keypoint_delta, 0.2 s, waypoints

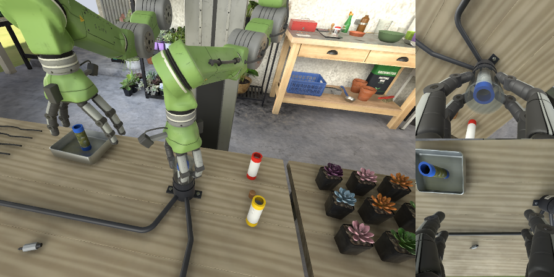R -274 302 382, 0 100 0, 99 0 -15, 126, tips 19 -74 146, 18 73 147, -18 73 147, -18 -74 146. L -42 377 339, 0 100 0, -49 0 87, 35, tips 19 25 146, 18 -26 146, -18 -26 146, -18 25 146. Base. Camera 477, 3 63 78, 100 -5 0

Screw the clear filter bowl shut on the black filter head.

R500500500500500500500500500i500500500m500500500r500500500 L499500500512499489490499512t499485495i502524492m502523492r502476491
